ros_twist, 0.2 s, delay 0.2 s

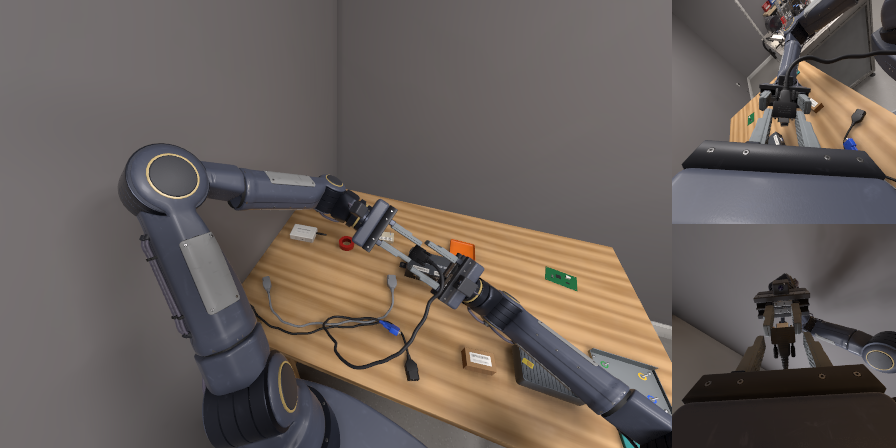R 439 58 289, -17 86 48, -75 20 -63, 55. L 445 88 292, 6 -93 -36, -75 20 -63, 33. Camera 44 42 734, 61 36 -70, 51 -86 0

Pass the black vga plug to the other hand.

right_twist: {linear: {x: 0.000, y: 0.000, z: 0.000}, angular: {x: 0.00, y: 0.00, z: 0.00}}
right_gripper: {position: 0.021}
left_twist: {linear: {x: 0.000, y: 0.000, z: 0.000}, angular: {x: 0.00, y: 0.00, z: 0.00}}
left_gripper: {position: 0.055}
